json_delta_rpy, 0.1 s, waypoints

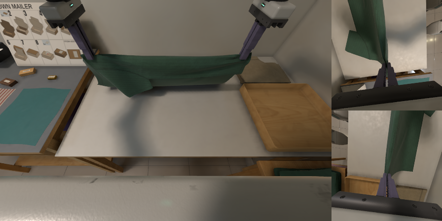R 582 -301 1037, -1 0 -100, 100 0 -1, 3. L 582 295 1037, 0 0 -100, -100 0 0, 7. Base. Head 0 56. Camera 141 0 1307, 56 0 -83, 0 -100 0

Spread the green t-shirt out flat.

{"right": {"position": {"x": -0.1, "y": -0.4, "z": -0.1}, "rotation": {"roll": 0.0, "pitch": 0.0, "yaw": -0.1}, "grip": 0.00}, "left": {"position": {"x": -0.2, "y": 0.3, "z": -0.2}, "rotation": {"roll": -0.1, "pitch": -0.2, "yaw": 0.1}}, "base": {"forward": -0.5, "left": 0.0, "turn_left": 0.0}, "head": {"pan": 0.1, "tilt": -0.1}}
